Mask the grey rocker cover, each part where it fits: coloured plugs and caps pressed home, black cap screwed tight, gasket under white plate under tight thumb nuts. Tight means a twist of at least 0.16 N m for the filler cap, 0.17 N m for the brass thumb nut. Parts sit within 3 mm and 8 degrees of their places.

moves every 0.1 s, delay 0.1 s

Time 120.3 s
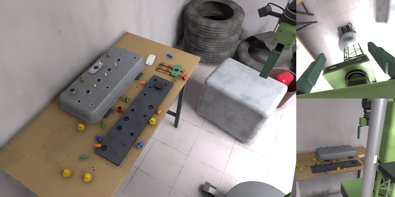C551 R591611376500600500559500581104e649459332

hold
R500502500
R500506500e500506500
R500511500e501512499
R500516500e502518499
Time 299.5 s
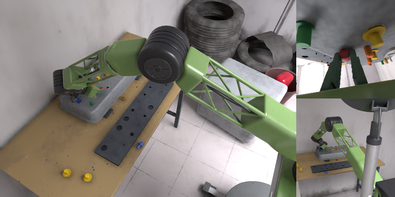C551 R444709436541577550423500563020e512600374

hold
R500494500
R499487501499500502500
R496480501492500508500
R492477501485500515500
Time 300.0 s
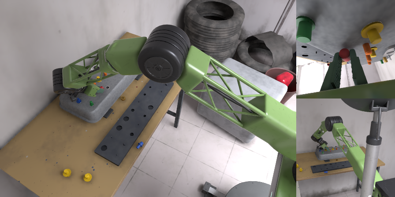C551 R444706436539578549422499563020e514596375

R485477503478501521500
R479481506475501524500
R477488509474501524500
R477491509475501524500
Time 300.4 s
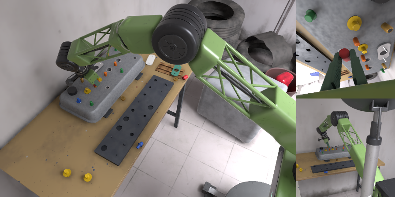C551 R437697438513597521424496565020e525585385

R477495509476501522500
R477497509477501521500
R477499510477501521500
R477498511477501521500
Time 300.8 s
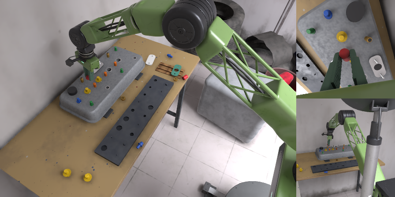C551 R427695441483598487426496567020e531588400

R477498511477501521500
R477500512476501520500
R478503513478501518500
R482508511481501516500
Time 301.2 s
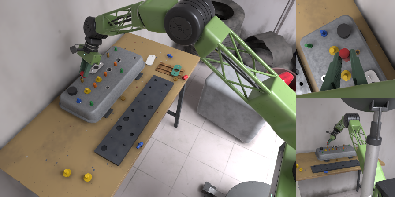C551 R418695446457580458428498569020e532600414

R487510506486501512500
R494511504492500507500
R498509501
R499504500499500501500
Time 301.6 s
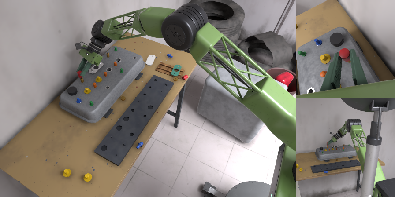C551 R414699449447565446428500570020e531609421

hold
R500501500
hold
hold
R500502501
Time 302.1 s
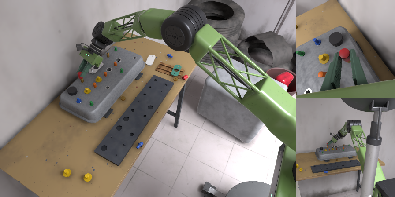C551 R414700449446565446429500570020e531609421

R501503501
R501505500
R500505500
R499505500
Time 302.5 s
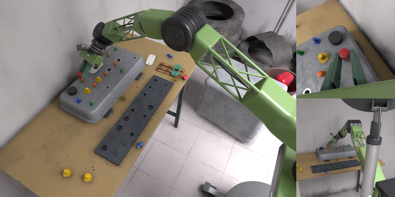C551 R414701449446565446429500570020e531610421

R500505500
R500505500
R500505500
R500505500
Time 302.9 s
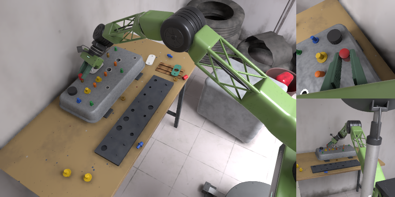C551 R414703449446565446429500570020e530611422

R500505500
R500506500
R500506500
R500505500
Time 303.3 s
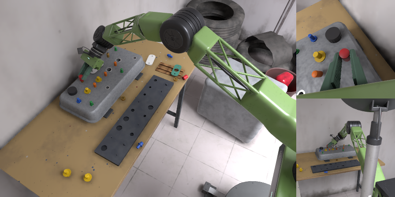C551 R414706449446565446429500570020e530613422

R500505500
R500506500
R500505500
hold
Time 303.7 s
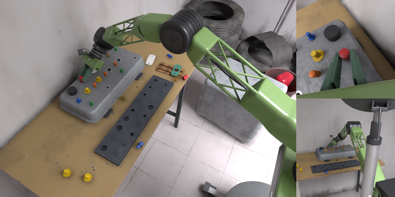C551 R414708449446565446429500570020e530614422

hold
R500505500
R500508500
R500511500
R500512500
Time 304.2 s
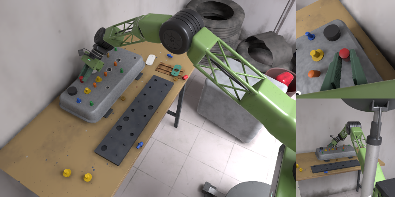C551 R414708449446564446429499570020e530614422

R500514500
hold
R500515500
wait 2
R500510500
R500506500
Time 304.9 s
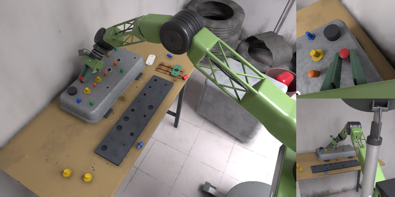C551 R414708449446564445429499570020e530614422

R500503500
R500501500
R500500500
R500500500500500500510
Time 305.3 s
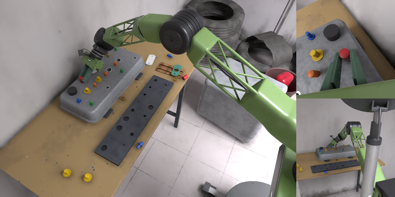C551 R414708449446565446429499570020e530614422

R500500500499500500509
hold
hold
hold
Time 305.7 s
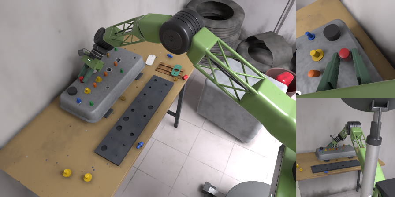C551 R414708449446564445429500570030e530614422

hold
R500494500
R500485500
R500476500
R500473499
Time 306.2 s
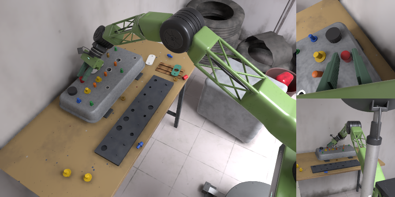C551 R414702449446564445429500570030e531611421

R500477499
R500485500
R499495500
R499498500
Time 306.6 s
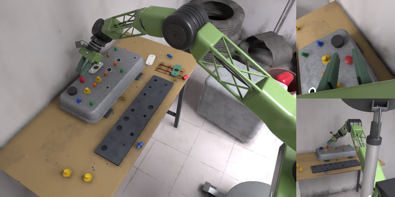C551 R414695449447564445429500570030e532607420

hold
hold
B500500501
B500500511
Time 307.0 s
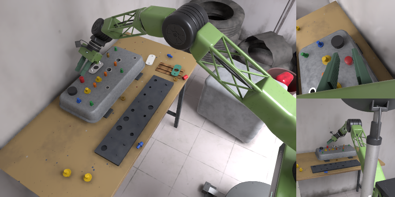C551 R413695449447564445428500570030e532607420

B500500528
B500500543
B500500547
B500500539
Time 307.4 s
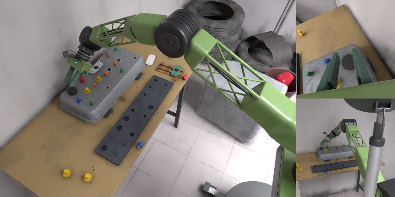C551 R401695420453564440421500562030e522607405

R501500501 B500500522
hold
hold
hold
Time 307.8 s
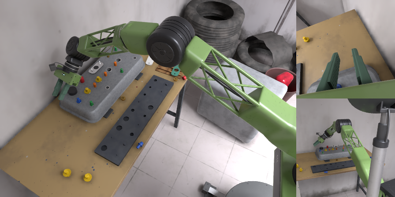C551 R397695410455564438419500559030e519607399

hold
R501494498501500499500
R502489494502500499500
R505489479504499497500
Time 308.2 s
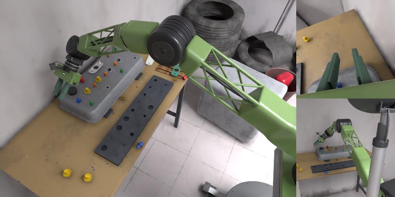C551 R398693409456566439419500559030e519605398

R509497464508499495496
R512507451512499493500
R515514446515498491494
R515521444517498489500
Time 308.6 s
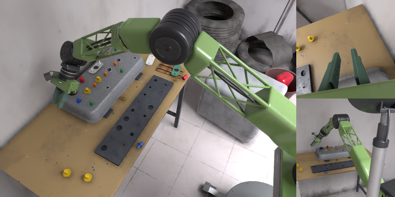C551 R403695390463578449418499557023e520591382

R516522444518497488500
R517520445519497488500
R516520446520497488500
R516519445519497488500
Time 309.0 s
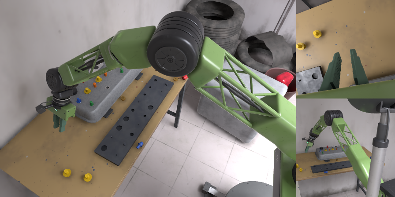C551 R410704367480594472415497553023e517583360

R516519446518497488500
R515519450515498489500
R513518454513498491500
R510520465509499493500
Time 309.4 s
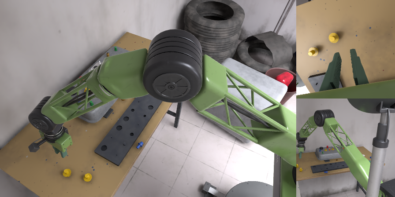C551 R416712345495600494413499550023e514583339

R507520475506499495500
R504518488503499497500
R502513495502500498500
R500506499
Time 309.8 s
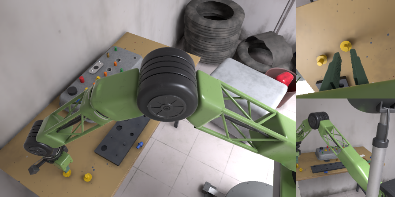C551 R418719338500600500413500549023e511587333

R499502499500500500500
R500500500
hold
hold
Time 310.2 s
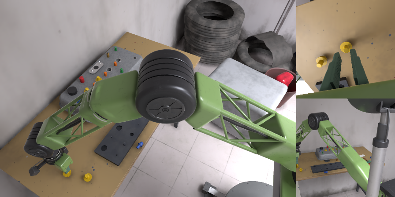C551 R418720338500600500413500549023e510588333

hold
R499507500
R499514500
R499518500
R500516500
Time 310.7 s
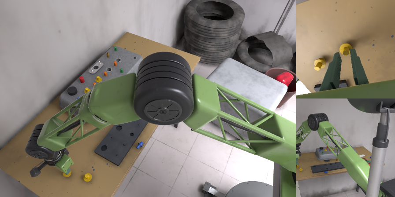C551 R418725338500600500413500549023e509590333

R500513500
R499509500
R499504500
hold
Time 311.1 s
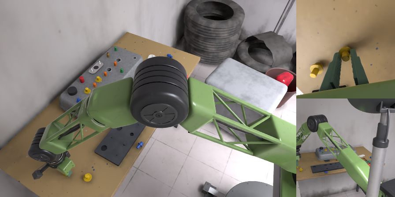C551 R417729338500600500413500549023e507593333

R500500500500500500477
hold
hold
hold
